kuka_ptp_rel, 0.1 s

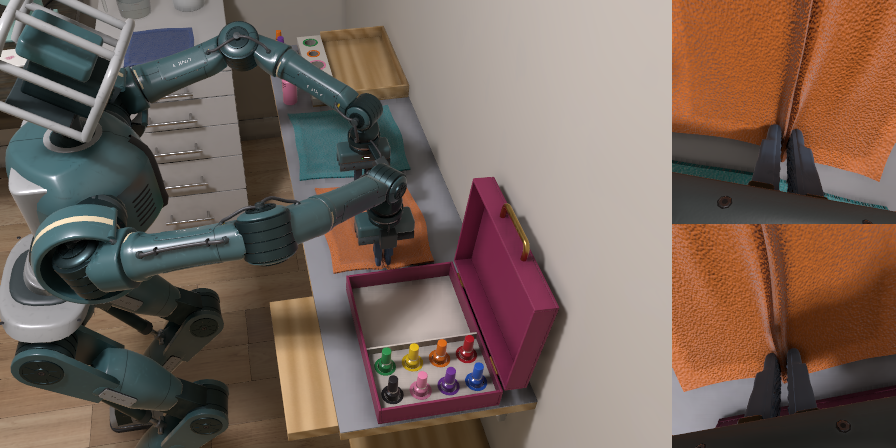R joints 107 15 -124 64 -61 72 -50, 579 -116 816, 1 1 -100, 100 0 1, 8. L joints 106 12 -123 61 -61 73 -50, 582 106 816, 0 0 -100, -100 -1 0, 8. Torso joints 250. Base. Camera 319 -1088 1910, 12 70 -70, 99 -17 -1

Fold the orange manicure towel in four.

R: GRIP(6.5)
L: GRIP(6.0)
